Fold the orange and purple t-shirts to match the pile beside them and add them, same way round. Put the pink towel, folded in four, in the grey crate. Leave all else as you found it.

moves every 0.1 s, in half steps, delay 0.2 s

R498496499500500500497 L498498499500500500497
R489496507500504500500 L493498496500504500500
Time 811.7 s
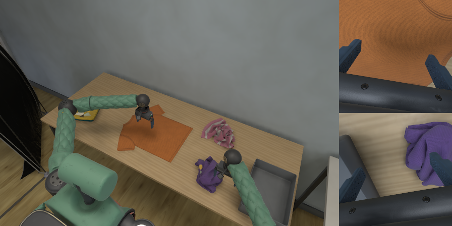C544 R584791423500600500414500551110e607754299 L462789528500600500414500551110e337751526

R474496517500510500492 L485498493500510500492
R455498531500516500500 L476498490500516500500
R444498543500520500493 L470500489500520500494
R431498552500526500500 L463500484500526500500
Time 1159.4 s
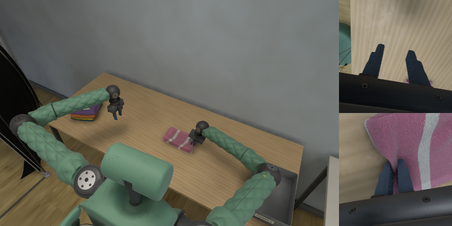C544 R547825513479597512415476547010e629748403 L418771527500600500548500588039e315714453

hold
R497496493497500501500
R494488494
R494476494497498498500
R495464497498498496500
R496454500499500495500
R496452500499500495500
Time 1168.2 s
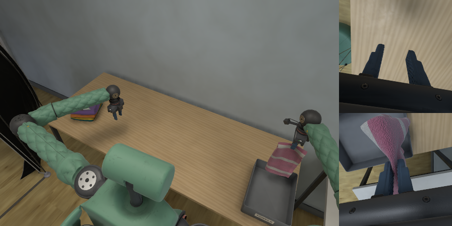C544 R670741443501600500548499588009e666703317 L418771527500600500548500588039e315714452

hold
hold
hold
R496500491
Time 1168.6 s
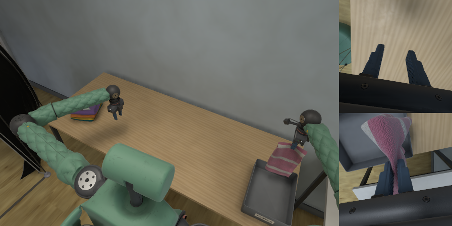C544 R670741443501600500548499588009e666703317 L418771527500600500548500588039e315714452

R491504483
R488508474
R486512468
R486520468
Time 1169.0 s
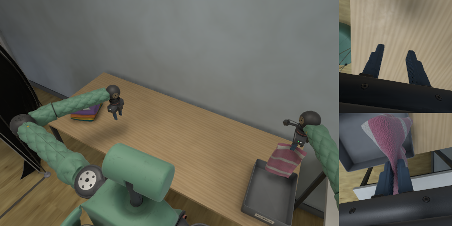C544 R669741442501600500548499588009e666704316 L418771527500600500548500588039e315714452

R486530473
R491538480
R495542485503502499500
R496542491505502499500
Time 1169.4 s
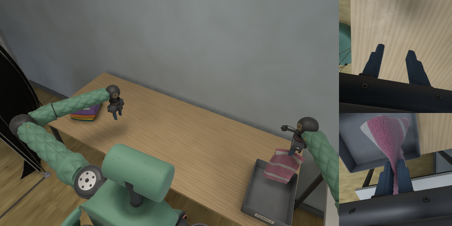C544 R666747436501600500548499588009e666706310 L418771527500600500548500588039e315714452

R497542493507500497500
R500542496510500495500e500508493
R501540498514500492500
R503532502520500491500
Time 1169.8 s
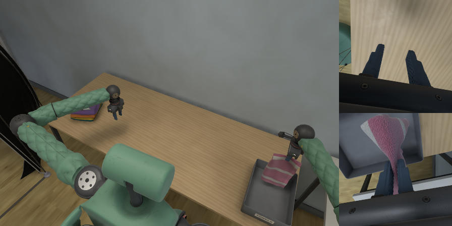C544 R665756435503600504548496588009e666709306 L418771527500600500548500588039e315714452

R503526507520500491500
R505518508520502491500
R503512507517500491500
R504506505513500494500
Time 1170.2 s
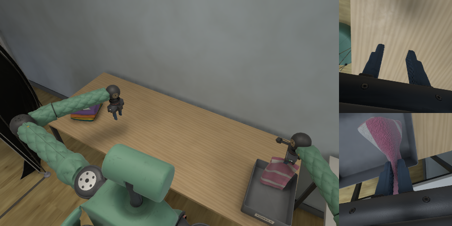C544 R666764436509598516547482586009e666711301 L418771527500600500548500588039e315714452

R503502502510500495500
hold
hold
hold
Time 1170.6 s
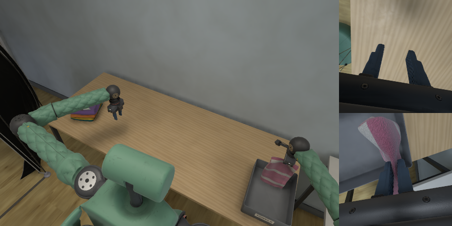C544 R667765437513596524546473584009e666713297 L418771527500600500548500588039e315714453

hold
hold
hold
hold
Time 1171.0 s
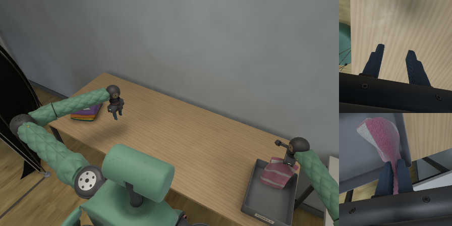C544 R667765437513596524546472584009e665713297 L418771527500600500548500588039e315714453

hold
hold
hold
hold
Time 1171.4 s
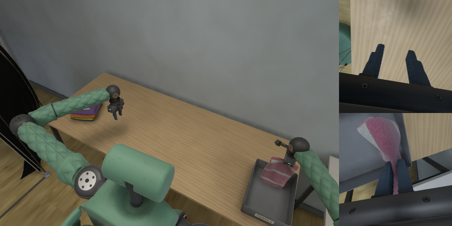C544 R667765437513596524546472584009e665713297 L418771527500600500548500588039e315714453

hold
hold
hold
hold
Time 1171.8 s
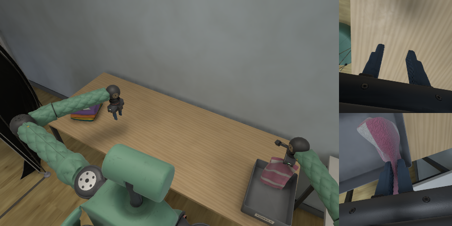C544 R667765437513596524546472584009e665713297 L418771527500600500548500588039e315714453

hold
hold
hold
hold
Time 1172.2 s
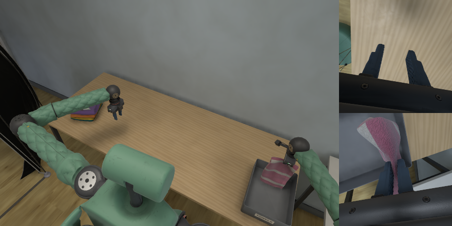C544 R667765437513596524546472584009e665713297 L418771527500600500548500588039e315714453

hold
hold
hold
hold
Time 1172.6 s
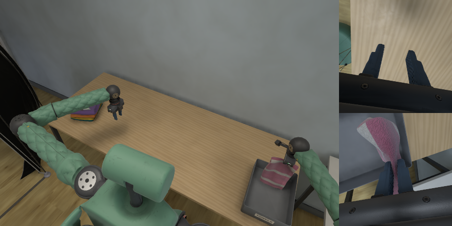C544 R667765437513596524546472584009e665713297 L418771527500600500548500588039e315714453

hold
hold
hold
hold
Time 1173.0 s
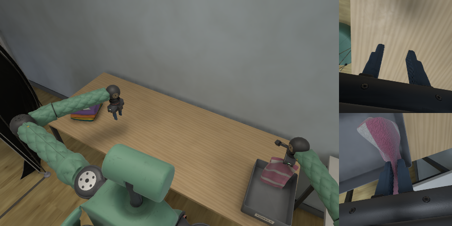C544 R667765437513596524546472584009e665713297 L418771527500600500548500588039e315714453

hold
hold
hold
hold
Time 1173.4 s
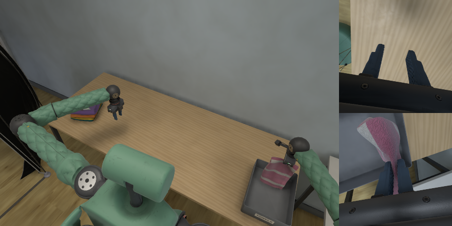C544 R667765437513596524546472584009e665713297 L418771527500600500548500588039e315714453

hold
hold
hold
hold
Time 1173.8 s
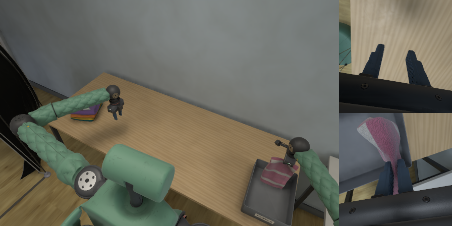C544 R667765437513596524546472584009e665713297 L418771527500600500548500588039e315714453

R503496507504500498500
R508492514508500495500
R512492519514500492500
R510496515517500491500
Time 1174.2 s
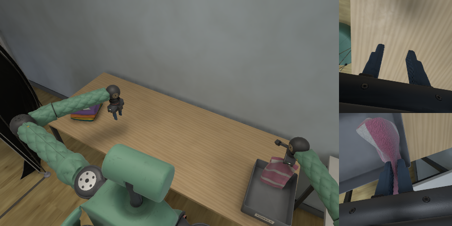C544 R667765438514596525546471584009e665713297 L418771527500600500548500588039e315714453

R501510498517500491500
R493520481514500492500
R486522468511500493500
R482516464510500495500
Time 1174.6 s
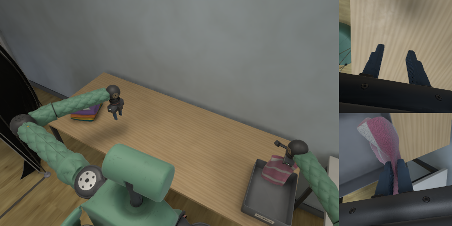C544 R668766440519592535544460580009e665714295 L418771527500600500548500588039e315714453

R479512462508500498500
R477512460505500499500
R480514460504500498500
R480516460504500498500
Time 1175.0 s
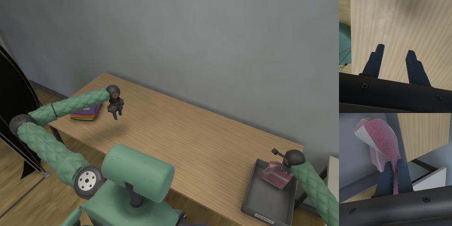C544 R664770433522589541543454578009e664716285 L418771527500600500548500588039e315714453

R482518461504500498500
R479518462504500498500
R481520463
R481522463503498499500
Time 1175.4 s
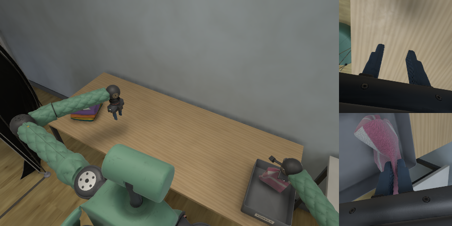C544 R660774425524587543542451576009e661717277 L418771527500600500548500588039e315714453

R480524464
R481524465500500500500
R483528466
R483530466499500502500
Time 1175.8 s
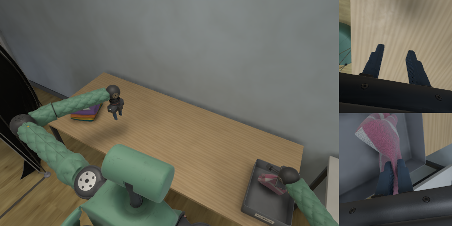C544 R656780418524587544541450576009e659718269 L418771527500600500548500588039e315714453

R483530466496500502500
R483532466496500502500
R484532469495500504500
R484534469493500503500
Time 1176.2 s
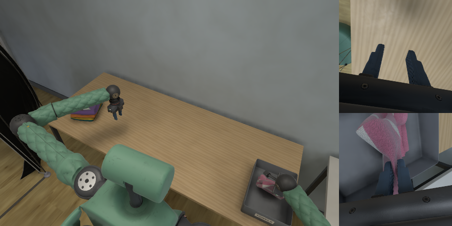C544 R653786411523588542542452577009e657719264 L418771527500600500548500588039e315714453

R484536472492500505500
R486538473491500504500
R486538473489500507500
R486540473486500508500
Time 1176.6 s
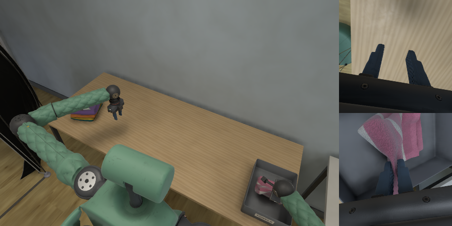C544 R649794405520590538543457579009e656719262 L418771527500600500548500588039e315714453

R488540477486500508500
R488544477483500509500
R488544477482500510500e514502532
R488544481482500510500
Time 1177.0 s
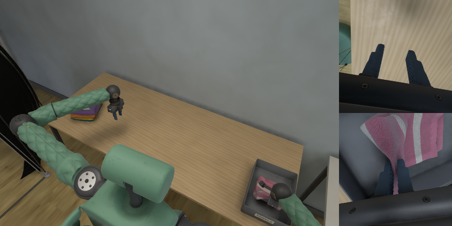C544 R647803400516594529545467583009e656720263 L418771527500600500548500588039e315714453

R491542483482500510500
R491544483480500509500
R494538487483500509500
R496532491486500508500
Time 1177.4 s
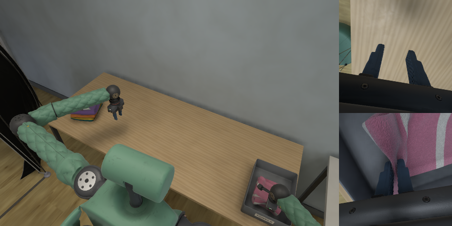C544 R645813397509598516547482586009e658721267 L418771527500600500548500588039e315714453

R497524493490500505500
R498518496493500503500
hold
hold
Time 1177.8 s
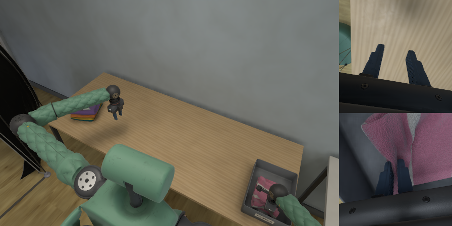C544 R644820395504600507547492588009e660723273 L418771527500600500548500588039e315714453

hold
R497502493
R496504491503500499510
R496502488503500499505
R496500488501500498517
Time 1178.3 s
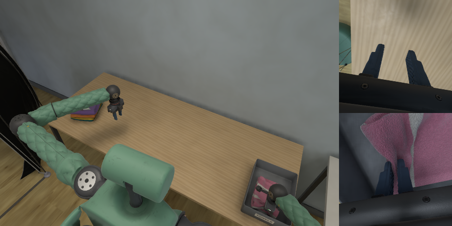C544 R644821395504600507548492588009e660723273 L418771527500600500548500588039e315714453

R493500489500500500500
R493498489500500500524
R494494487
R494492487500500500504
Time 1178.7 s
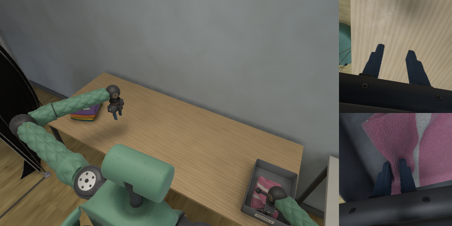C544 R643821393505600508547491588019e659723271 L418771527500600500548500588039e315714453

R494492487
R495490490
R497482493
R499474495499500502500
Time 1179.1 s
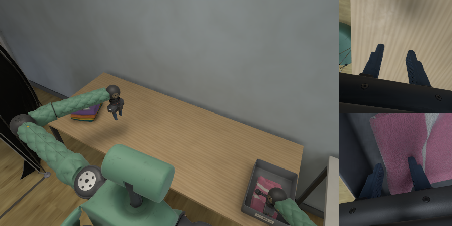C544 R641820391505600508547491588042e659723269 L418771527500600500548500588039e315714453

R499462495
R498452496497500501500
R498446499496500502500
R502442504496500502500
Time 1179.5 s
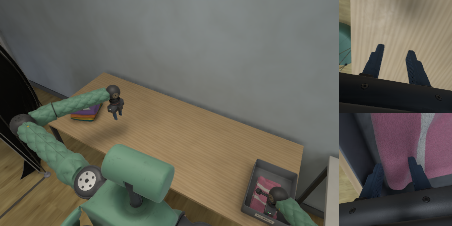C544 R641815390504600507548492588042e658722267 L418771527500600500548500588039e315714453

R506438509496500502500
R508438514496500502500
R511444521496500502500
R513450524495500501500
